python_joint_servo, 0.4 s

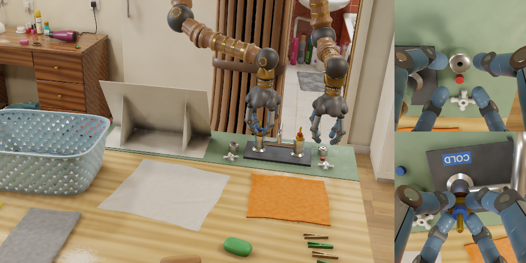R joints -1 42 -82 74 41 -83 30, 520 191 101, 0 0 -100, 71 70 0, 25, tips 0 -22 178, 21 1 179, -1 22 178, -21 -2 179. L joints -50 -17 62 104 15 -96 -48, 446 433 79, 0 0 -100, -79 61 0, 53, tips 0 37 178, 36 0 178, 0 -36 179, -37 0 179. Torso joints 619. Base. Camera 2168 461 899, -85 -27 -44, -32 95 2
right.servo_j([-0.019, 0.725, -1.431, 1.289, 0.716, -1.449, 0.521])
right.gripper.move(0.025)
right.move_thumb(0.000, -0.022, 0.178)
right.move_index(0.021, 0.001, 0.179)
right.move_middle(-0.001, 0.022, 0.178)
right.move_ring(-0.021, -0.002, 0.179)
left.servo_j([-0.867, -0.294, 1.087, 1.811, 0.262, -1.668, -0.834])
left.gripper.move(0.053)
left.move_thumb(0.000, 0.037, 0.178)
left.move_index(0.036, 0.000, 0.178)
left.move_middle(0.000, -0.036, 0.179)
left.move_ring(-0.037, 0.000, 0.179)
torso.move(0.619)
base.move(0.000, 0.000, 0.000)

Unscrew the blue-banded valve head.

right.servo_j([-0.009, 0.839, -1.598, 1.285, 0.864, -1.355, -0.220])
right.gripper.move(0.009)
right.move_thumb(0.000, -0.005, 0.168)
right.move_index(-0.007, -0.002, 0.163)
right.move_middle(0.001, -0.003, 0.164)
right.move_ring(0.004, 0.002, 0.163)
left.servo_j([-0.867, -0.294, 1.086, 1.808, 0.262, -1.664, -0.834])
left.gripper.move(0.054)
left.move_index(0.037, 0.000, 0.178)
left.move_middle(0.000, -0.037, 0.179)
torso.move(0.621)
